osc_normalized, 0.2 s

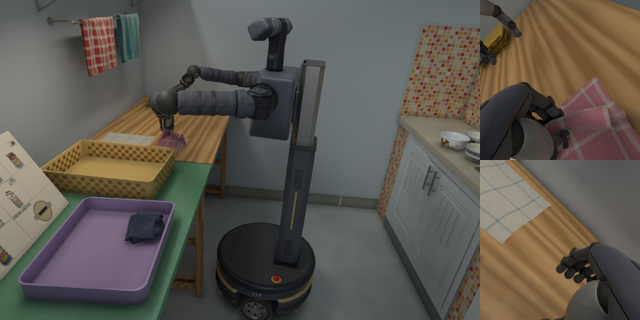R 600 -210 128, 0 0 -100, 96 27 0, 64, tips 15 7 124, 21 86 125, 4 86 125, -13 87 122, -28 89 109. L 543 -8 58, 0 -1 -100, -10 99 -1, 1, tips 16 -44 120, 21 -59 124, 4 -61 124, -12 -60 122, -27 -62 109. Base. Camera -124 1442 679, 18 -88 -43, -97 -23 5

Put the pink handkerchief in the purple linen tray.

[0.000, 0.000, 0.000, 0.000, 0.000, 0.000, -0.34, 0.000, 0.000, 0.000, 0.000, 0.000, 0.000, 0.000, 0.000, 0.000, 0.000, 0.000, 0.000, 0.000, 0.000, 0.000, 0.003, 0.002, 0.258, 0.000, 0.000, 0.000, 1.00, -0.001, -0.010, 0.000, 0.001, 0.009, 0.000, 0.000, 0.000, 0.000, 0.000, 0.008, 0.000, 0.000, 0.000, 0.000, 0.000, 0.000, 0.000]
